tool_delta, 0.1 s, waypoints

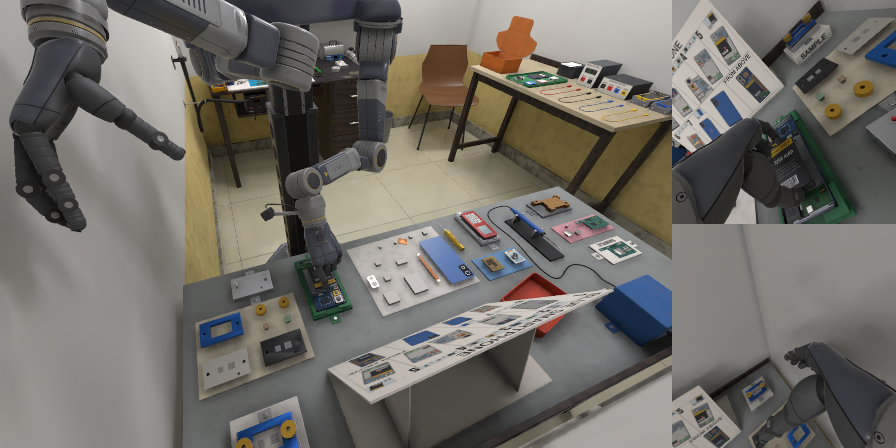R -217 183 262, 54 82 -21, -55 15 -82, 96, tips 15 -12 123, 21 106 124, 4 106 125, -13 107 122, -28 104 102. L -35 621 480, 5 100 1, -35 1 93, 48, tips 16 -3 124, 15 -87 121, 6 -45 63, -10 -43 56, -22 -42 51. Base. Camera 654, 0 68 73, 100 -1 0

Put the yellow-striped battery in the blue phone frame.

R501500500500500500500 L499502502500500500484t499491501i501508500m500501500r500500500l500500500 B499500500
